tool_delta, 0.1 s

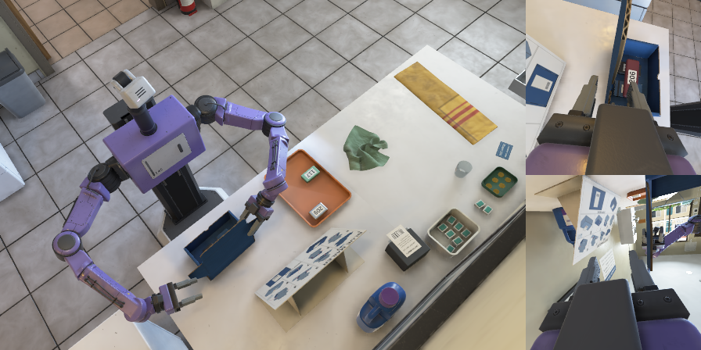R -355 1453 361, 91 17 38, -38 1 92, 50. L -181 1446 588, -58 62 -53, -68 0 74, 50. Base. Camera 1637, -7 87 49, 100 8 0

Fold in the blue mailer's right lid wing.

R500500500 L509500511501500499500
